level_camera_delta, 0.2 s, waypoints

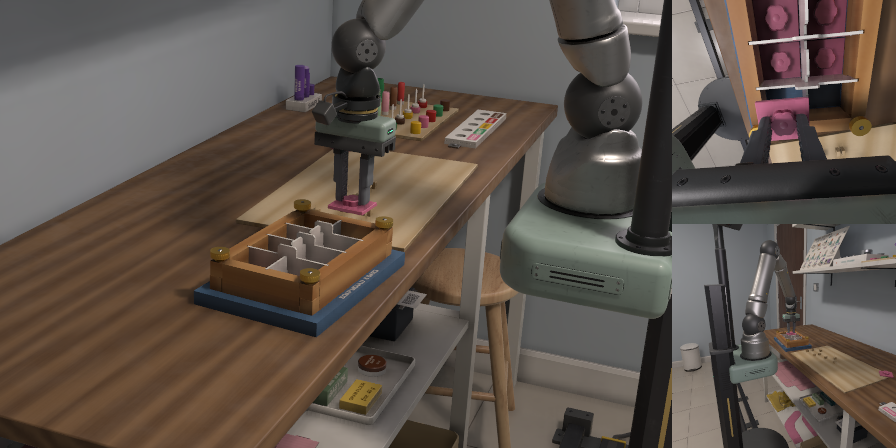R 44 517 1482, 0 100 0, -89 0 46, 27. Base. Camera 639, 1 36 93, 100 -4 0

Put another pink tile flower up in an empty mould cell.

R500513499500500500473 B500500500
